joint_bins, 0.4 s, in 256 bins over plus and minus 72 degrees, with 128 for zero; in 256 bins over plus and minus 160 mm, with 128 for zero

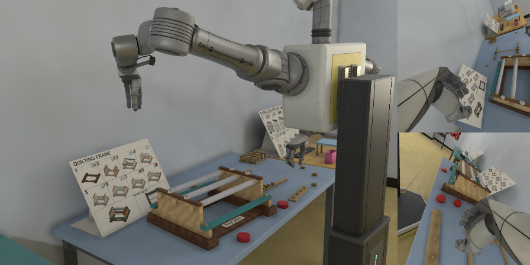R joints 19 87 -64 117 105 -22 -62, 376 -409 144, 0 0 -100, 35 94 0, 33, tips 14 26 135, 26 75 136, 7 75 135, -11 43 71. L joints 75 106 -72 121 113 -48 -12, 534 428 530, 0 0 -100, -76 64 0, 28, tips 15 -28 134, 25 -73 135, 7 -73 135, -11 -73 131. Torso joints 932. Base. Camera -599 1245 739, 69 -69 -22, -71 -70 -3

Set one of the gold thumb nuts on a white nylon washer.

107 124 146 102 165 122 86 81 128 128 128 128 128 128 128 128 128 128 128 128 128 128 128 128 128 128 128 70 128 128 128 128 128 128 128 128 128 128 128 128 128 128 128 128
